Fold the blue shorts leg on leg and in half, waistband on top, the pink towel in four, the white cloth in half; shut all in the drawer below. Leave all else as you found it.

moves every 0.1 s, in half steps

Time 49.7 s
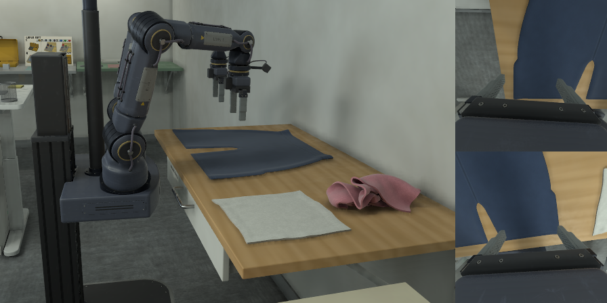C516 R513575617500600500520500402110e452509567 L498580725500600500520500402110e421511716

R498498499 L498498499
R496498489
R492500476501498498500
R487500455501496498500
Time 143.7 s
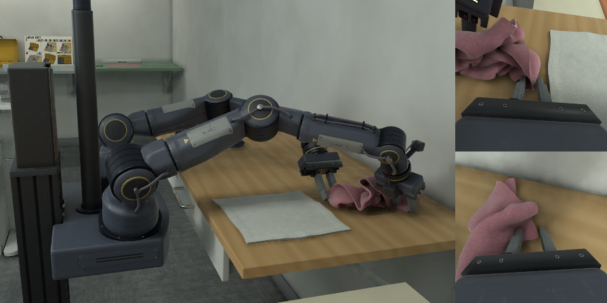C516 R622616533541583539562506422036e522557530 L575614542522571433405500469023e498569626

R496502504 L497498501500500500497
R496500504499500502497
R496502504 L497498501500500500497
R495502502500500500497 L497498501
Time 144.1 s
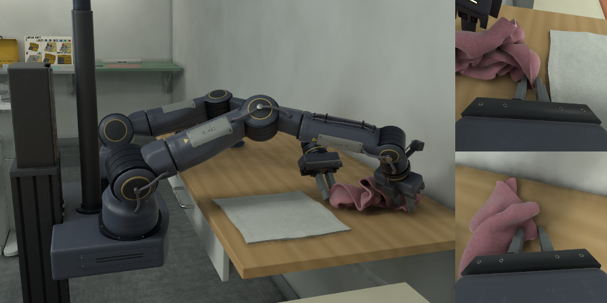C516 R622616533541583538562506422030e522557530 L575614542522571433405500469017e498568626

L497498501498500499497
R497502501498500499497
L497500501500500500497
R497502501500500500497
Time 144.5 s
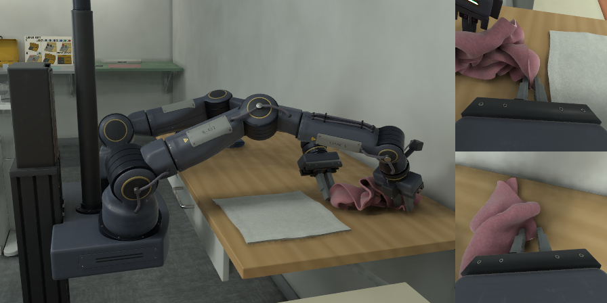C516 R622616533541583538562505422024e522556531 L575614542522570433405500469011e498569627

R497502501500500500500 L497498501500500500497
R497502501498500499497
L499498502500500500497
R498502499500500500497
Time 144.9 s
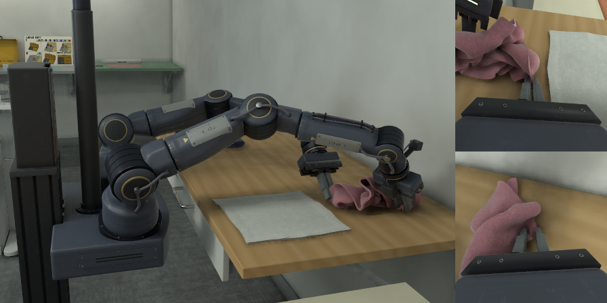C516 R622616533541583538562505422018e522556531 L575614542522571433405500469003e498569627

hold
R498502499500500500497
hold
R498502499497500501497 L498498499500500500508
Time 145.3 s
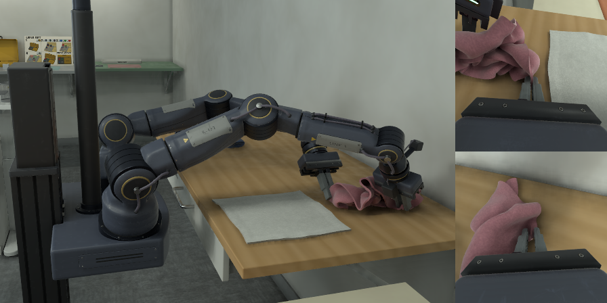C516 R622616534541582539562506422012e522556530 L575614542522571433405500469003e498569627

hold
R498502499498500499497
hold
L497500501501500498508
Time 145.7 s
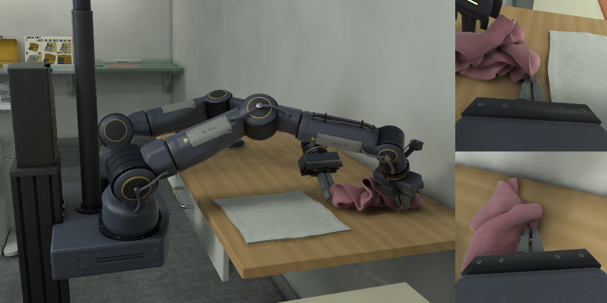C516 R622615534541583538562505422005e522556531 L575614542522571433405500469004e498569626

R496502498500500500497 L497500501501500498492
L497498501500500500500
hold
hold
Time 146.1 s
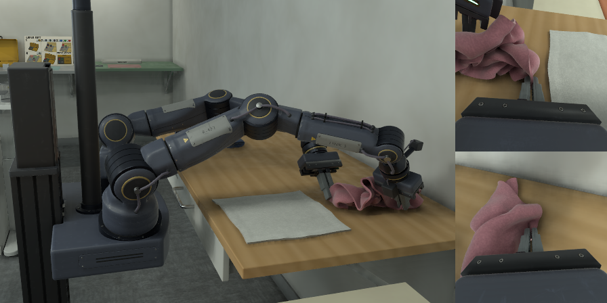C516 R622615533541582539562505422003e522556530 L575614542522571433405500469004e498568627

hold
hold
hold
R496492498 L500490504501500498500
R495480497498502499500 L501480507504500497500
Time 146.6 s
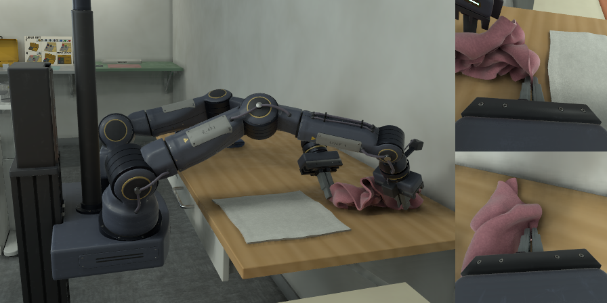C516 R622615533541583538562505421003e522556530 L576613543523571433405501469003e498568627

R494460499500502496500e491486509 L503466513505500494500
R492446498501502494500 L504456518508498493500
R488436496501504494500 L506446523509498491500
R488432496501504494500 L507442526510500489500
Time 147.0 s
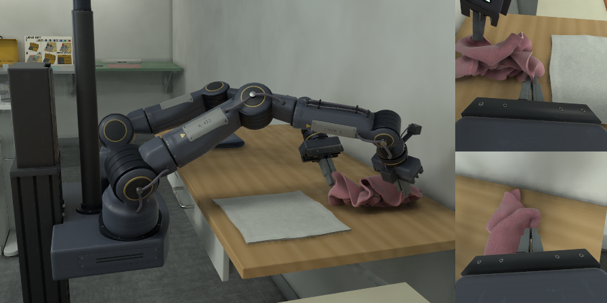C516 R620603532546581537560503420003e518550532 L577604547527573438405508468003e496562626

R488432496501504494500 L506442528510500489500
R488434496501504494500 L505442530512498490500
R487434498502504492500 L504442533513498488500
R486436497502504492500e479474510 L501444534511500487500
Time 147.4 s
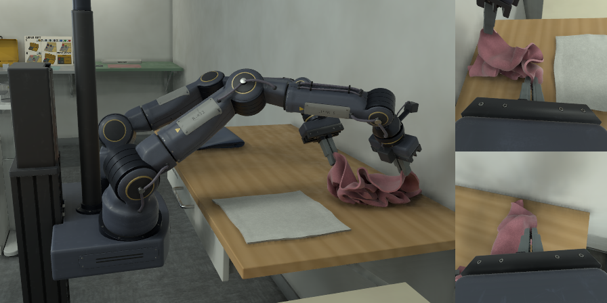C516 R618589532551577537557501418003e513541532 L579591553533576444407518469003e493554627

R485440499501506494500e479476512 L499446533510498489500e487476507
R484444501501506494500e479474507 L500446536512496490500
R483444498501506494500 L497446541513496488500
R482446500503506495500 L496448543513496487500
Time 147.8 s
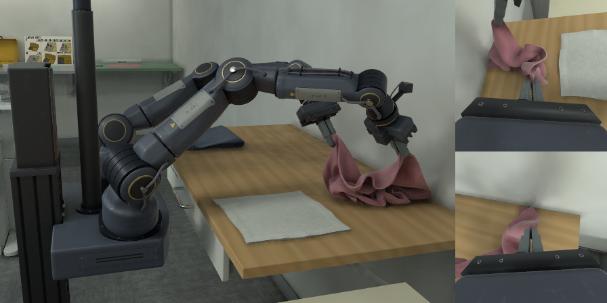C516 R615577531556575536554500416003e508535534 L579580561540578452409528469003e489547629

R481448502503506495500 L496450545515496487500
R481448502504508493500 L495450547514496489500
R480448504504508493500 L493450550513496488500
R479450503503506495500e474480512 L495452551513496488500
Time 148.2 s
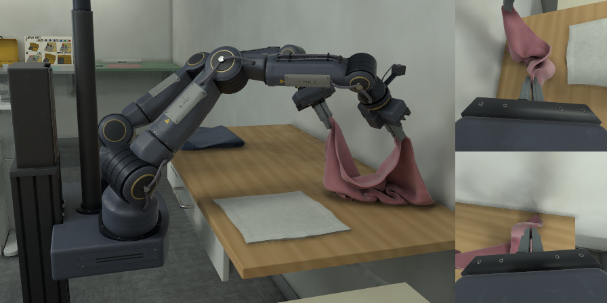C516 R611566532561571535550500413003e501529535 L578570572548578461413538469003e483540631

R478452504501506494500e476482513 L496450554513496488500
R479454505503508495500e472482511 L494452553513496488500
R479454505503508495500e473482509 L491452554513496487500
R478450504504506493500e471482508 L491450554515496487500
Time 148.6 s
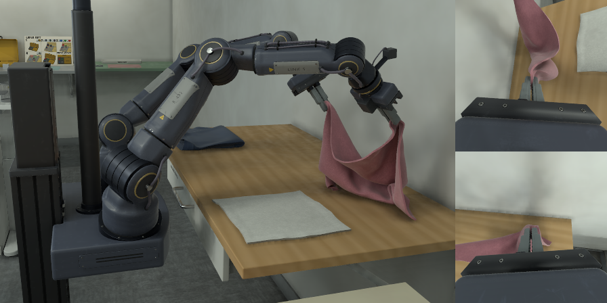C516 R607557533566568533545500411003e495524537 L577559583556577470417549471003e477534635

R479454507503506495500e473484509 L491454554514496489500
R480454508503508495500e474486507 L491454554513494488500
R481454506503508495500e476486508 L492452552513494488500
R479454505503506495500e478488509 L490450551513494487500
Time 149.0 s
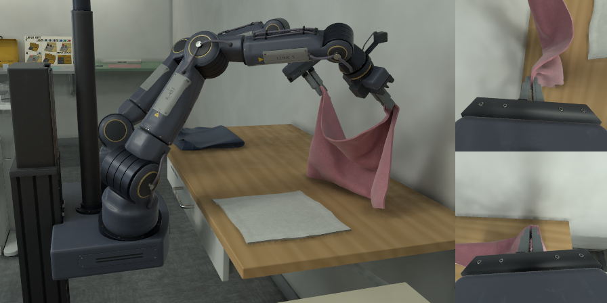C516 R603547534570564531541500409003e489520539 L576549594563575480423558473003e471529637

R481454506503506495500 L490452551512494486500
R482456509500508496500 L488454550512494486500
R481456511500508496500 L490454551512492486500
R481458511502508496500 L488454550512492486500
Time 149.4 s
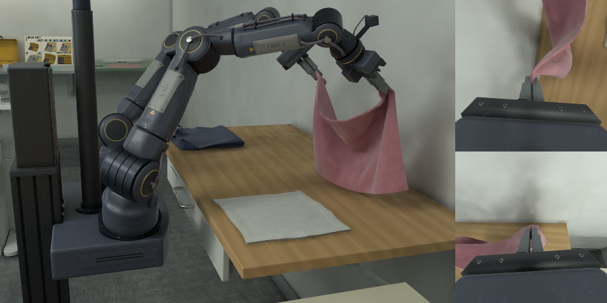C516 R600538536573562528536500407003e483518541 L574540606571569490431567475003e464525640

R481458511502508496500 L486454551511494487500
R482458513503506495500 L487452554512494486500
R482458513501506494500 L487452554512492486500e473492513
R482460513500508496500 L486454551512492486500
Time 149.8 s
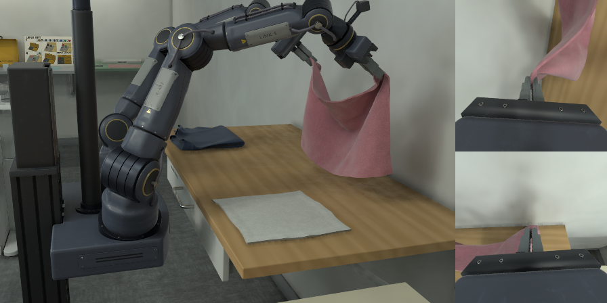C516 R596529539577559525532500405003e479516542 L571530617578563499439576478003e457522642

R484464514502508496500 L488458547509492487500
R485468513 L487464540508494488500
R487476507501504498500 L489474530507496490500
R491482504501504498500 L492482521505498494500
